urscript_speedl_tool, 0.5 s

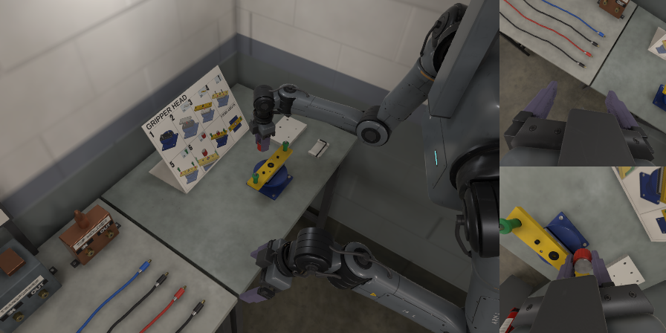R 45 974 947, 0 100 0, -43 -1 90, 34. L 7 811 369, -55 82 13, 23 0 97, 94. Base. Camera 1116, 0 76 65, 100 0 0

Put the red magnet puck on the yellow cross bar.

speedl(in_tool([0.000, -0.034, -0.002, 0.01, 0.00, -1.70]), a=5) # right
rq_move(190) # right
speedl(in_tool([0.000, 0.000, 0.000, 0.00, 0.00, 0.00]), a=5) # left
rq_move(0) # left
set_base([0.000, 0.000, 0.000])
